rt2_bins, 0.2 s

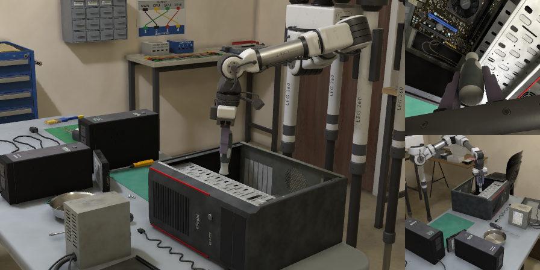R 742 133 239, 7 -1 -100, 74 67 5, 31. Base. Camera 1837 1256 731, -64 -71 -28, -75 67 1

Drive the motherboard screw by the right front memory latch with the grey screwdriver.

0 127 130 124 128 128 128 205 128 128 128
